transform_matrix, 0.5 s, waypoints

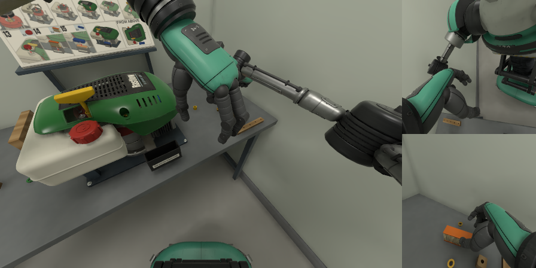R 769 -147 133, 44 18 -88, 61 -78 15, 31, tips 15 15 124, 15 79 125, 6 44 74, -10 40 66, -21 39 60. L 351 -5 286, 0 0 -100, 54 84 1, 66, tips 15 -6 125, 24 -87 126, 7 -87 126, -10 -41 66, -21 -39 60. Base. Head 0 35. Camera 184 0 447, 66 0 -75, 0 -100 0
right matrix: 0.657 0.609 0.445 0.769 0.601 -0.779 0.180 -0.147 0.456 0.149 -0.877 0.133; gripper: 0.031; thumb: 0.015 0.015 0.124; index: 0.015 0.079 0.125; middle: 0.006 0.044 0.074; ring: -0.010 0.040 0.066; little: -0.021 0.039 0.060
left matrix: -0.839 0.544 0.004 0.351 0.544 0.839 0.003 -0.005 -0.002 0.005 -1.000 0.286; gripper: 0.066; thumb: 0.015 -0.006 0.125; index: 0.024 -0.087 0.126; middle: 0.007 -0.087 0.126; ring: -0.010 -0.041 0.066; little: -0.021 -0.039 0.060
base: 0.000 0.000 0.000
head: 0.001 0.619

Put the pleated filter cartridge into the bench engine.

right matrix: 0.668 0.580 0.466 0.778 0.577 -0.799 0.166 -0.154 0.469 0.158 -0.869 0.084; gripper: 0.032; thumb: 0.015 0.016 0.124; index: 0.015 0.078 0.125; middle: 0.007 0.044 0.074; little: -0.020 0.039 0.060
left little: -0.021 -0.039 0.059
head: 0.002 0.619
